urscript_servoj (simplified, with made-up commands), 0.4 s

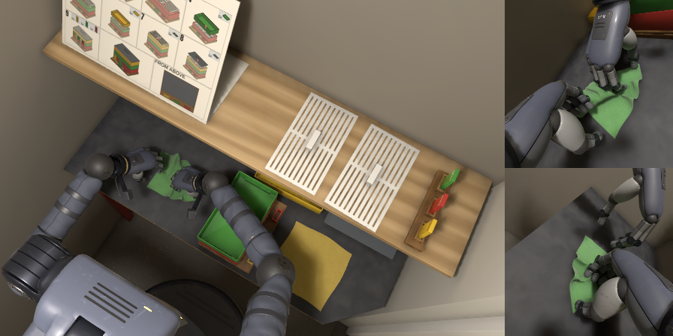R joints 50 -6 -84 56 74 -44 -39, 440 198 735, 0 1 -100, -4 100 1, 41, tips 15 18 124, 21 74 125, 4 74 125, -12 75 122, -28 77 109. L joints -13 28 8 111 44 -64 -23, 422 315 779, 1 0 -100, -91 42 -1, 41, tips 15 -19 124, 21 -74 125, 4 -75 125, -12 -75 122, -28 -77 109. Torso joints 725. Base. Camera 160 -166 2115, 31 16 -94, 51 -86 3
right: servoj([0.8673, -0.1076, -1.4723, 0.9752, 1.2971, -0.7740, -0.6882])
right: rq_move(146)
right: set_thumb([0.015, 0.018, 0.124])
right: set_index([0.021, 0.074, 0.125])
right: set_middle([0.004, 0.074, 0.125])
right: set_ring([-0.012, 0.075, 0.122])
right: set_little([-0.028, 0.077, 0.109])
left: servoj([-0.2300, 0.4927, 0.1341, 1.9460, 0.7597, -1.1203, -0.4045])
left: rq_move(146)
left: set_thumb([0.015, -0.019, 0.124])
left: set_index([0.021, -0.074, 0.125])
left: set_middle([0.004, -0.075, 0.125])
left: set_ring([-0.012, -0.075, 0.122])
left: set_little([-0.028, -0.077, 0.109])
set_torso([0.725])
set_base([0.000, 0.000, 0.0000])

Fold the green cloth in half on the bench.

right: servoj([0.8611, -0.1107, -1.4722, 0.9614, 1.3023, -0.7696, -0.7031])
right: rq_move(191)
right: set_thumb([0.015, 0.024, 0.124])
right: set_index([0.021, 0.068, 0.126])
right: set_middle([0.004, 0.069, 0.125])
right: set_ring([-0.012, 0.070, 0.122])
right: set_little([-0.028, 0.071, 0.109])
left: servoj([-0.2259, 0.4952, 0.1347, 1.9425, 0.7635, -1.1227, -0.4051])
left: set_thumb([0.015, -0.018, 0.124])
left: set_index([0.021, -0.075, 0.125])
left: set_ring([-0.013, -0.075, 0.122])
left: set_little([-0.027, -0.078, 0.109])
set_base([0.000, 0.000, 0.0002])
